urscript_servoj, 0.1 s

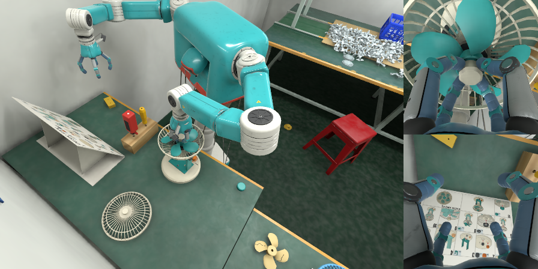R joints 74 47 -53 91 85 -104 -25, 496 -204 318, 1 0 -100, 14 99 0, 89, tips 0 -51 123, 52 0 123, 0 51 123, -51 0 123. L joints 78 74 -83 138 86 -76 -96, 308 254 232, -1 0 -100, 100 7 -1, 23, tips 0 19 122, 19 0 122, 0 -18 122, -18 0 122. Torso joints 549. Base. Camera 547 716 901, -37 -51 -78, -86 51 8
servoj([1.2963, 0.8127, -0.9176, 1.5907, 1.4829, -1.8223, -0.4342]) # right
rq_move(75) # right
set_thumb([0.000, -0.051, 0.123]) # right
set_index([0.052, 0.000, 0.123]) # right
set_middle([0.000, 0.051, 0.123]) # right
set_ring([-0.051, 0.000, 0.123]) # right
servoj([1.3600, 1.2975, -1.4478, 2.4044, 1.5090, -1.3197, -1.6760]) # left
rq_move(208) # left
set_thumb([0.000, 0.019, 0.122]) # left
set_index([0.019, 0.000, 0.122]) # left
set_middle([0.000, -0.018, 0.122]) # left
set_ring([-0.018, 0.000, 0.122]) # left
set_torso([0.549])
set_base([0.000, 0.000, 0.0000])

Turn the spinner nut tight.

servoj([1.2972, 0.8117, -0.9179, 1.5893, 1.4828, -1.8228, -0.4342]) # right
rq_move(73) # right
set_thumb([0.000, -0.052, 0.123]) # right
set_middle([0.000, 0.052, 0.123]) # right
set_ring([-0.052, 0.000, 0.123]) # right
servoj([1.3848, 1.3001, -1.4781, 2.4015, 1.5125, -1.3070, -2.1644]) # left
rq_move(238) # left
set_thumb([0.000, 0.012, 0.119]) # left
set_index([0.009, 0.000, 0.118]) # left
set_middle([0.000, -0.006, 0.117]) # left
set_ring([-0.005, 0.000, 0.117]) # left
set_base([0.000, 0.000, 0.0004])
